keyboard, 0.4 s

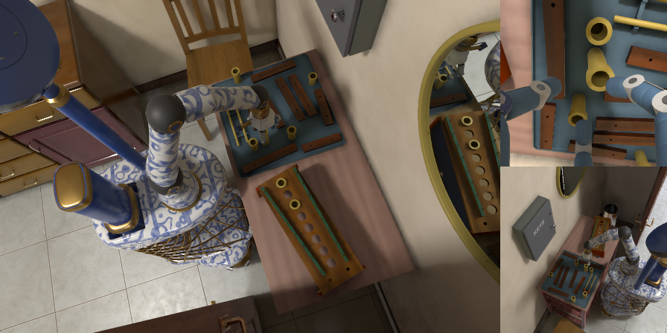R -84 1232 546, 1 100 0, 5 0 100, 49, tips 0 -32 147, 28 16 146, -28 16 146. Base. Camera 1400, -11 94 31, 99 11 0

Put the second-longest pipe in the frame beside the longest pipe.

> a5 f21 w14
